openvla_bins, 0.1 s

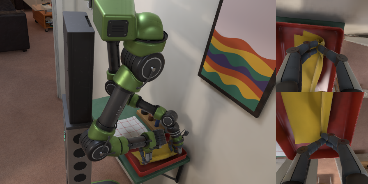R 30 366 1394, -12 82 55, 52 53 -67, 0, tips 0 3 142, 12 6 147, -12 17 145. L 215 340 1473, 5 71 71, 51 59 -63, 0, tips 0 -3 142, 12 -19 145, -12 -19 146. Base. Camera 1929, 13 -82 -56

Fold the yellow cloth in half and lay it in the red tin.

129 124 123 128 128 128 52 128 122 128 128 134 128 128 133 129 129 124 124 124 129 126 65 128 138 128 128 123 129 128 123 128 128 128 128
